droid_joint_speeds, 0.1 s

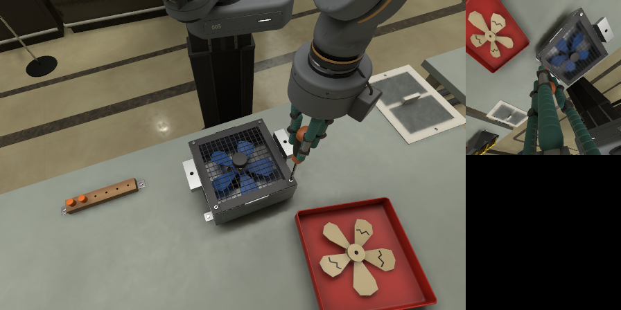R joints 33 -60 32 85 -21 73 0, 556 95 251, 1 -1 -100, 13 -99 1, 31. Torso joints 871. Base. Camera 807 -63 687, -50 4 -86, 15 99 -4

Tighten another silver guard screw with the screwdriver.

[-0.15, 0.16, 0.02, -0.04, -0.05, 0.10, 2.16, 0.83, 0.000, 0.000, 0.000, 0.00]
